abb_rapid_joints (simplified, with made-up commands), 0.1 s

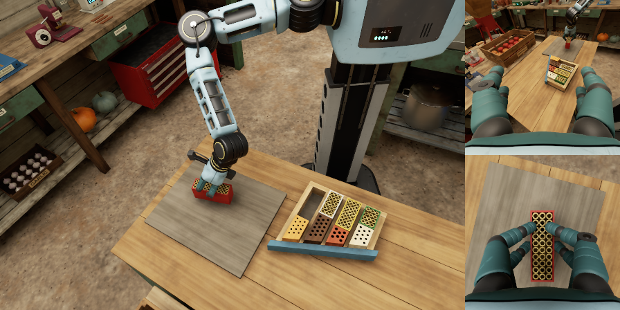R joints 67 87 -103 105 -126 75 47, 325 -541 87, -12 -46 -88, -97 25 0, 12, tips 19 -16 129, 19 12 127, -19 25 131, -19 -26 131. L joints 34 37 -16 92 107 -82 24, 516 131 340, 8 -93 -36, -99 -4 -12, 112, tips 19 66 131, 19 -66 131, -19 -66 131, -19 66 131. Torso joints 771. Base. Camera 830 -352 824, -64 -11 -76, -3 99 -13
T_ROB_R: MoveAbsJ [67.1,86.7,-102.9,105.4,-125.7,75.2,47.0], v10, fine, tool0;
T_ROB_R: g_MoveTo 11.7;
T_ROB_R: Set_thumb [18.6,-16.2,128.6];
T_ROB_R: Set_index [18.6,11.7,127.0];
T_ROB_R: Set_middle [-18.6,25.2,130.8];
T_ROB_R: Set_ring [-18.6,-25.8,130.8];
T_ROB_L: MoveAbsJ [34.1,37.2,-16.2,92.2,106.9,-81.6,23.7], v10, fine, tool0;
T_ROB_L: g_MoveTo 111.7;
T_ROB_L: Set_thumb [18.6,66.1,131.0];
T_ROB_L: Set_index [18.6,-66.2,131.0];
T_ROB_L: Set_middle [-18.6,-66.2,131.0];
T_ROB_L: Set_ring [-18.6,66.2,131.0];
Set_torso [770.8];
Set_base [0.0,0.0,0.0];

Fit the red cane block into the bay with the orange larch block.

T_ROB_R: MoveAbsJ [70.2,91.2,-98.8,111.1,-123.7,81.6,43.5], v300, fine, tool0;
T_ROB_R: g_MoveTo 11.5;
T_ROB_R: Set_thumb [18.6,-16.7,127.9];
T_ROB_R: Set_index [18.6,11.3,126.9];
T_ROB_R: Set_middle [-18.6,10.0,126.0];
T_ROB_R: Set_ring [-18.6,-10.6,126.2];
T_ROB_L: MoveAbsJ [34.1,37.3,-16.2,92.2,106.9,-81.6,23.7], v10, fine, tool0;
